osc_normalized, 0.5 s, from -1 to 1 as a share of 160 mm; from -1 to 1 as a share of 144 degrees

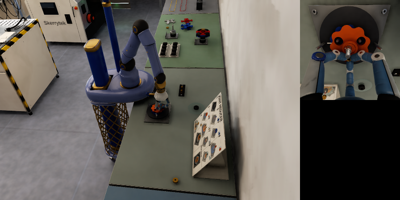R 311 -184 55, -1 -2 -100, 50 86 -2, 7, tips 0 -15 132, 9 5 132, -9 5 132. Base. Camera 550 -1479 1249, -18 74 -65, 98 16 -9

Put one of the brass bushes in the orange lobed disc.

[-0.001, 0.000, 0.059, 0.000, 0.000, 0.000, 0.84, 0.000, -0.049, 0.021, 0.039, 0.027, 0.023, -0.041, 0.027, 0.023, 0.000, 0.000, 0.000]
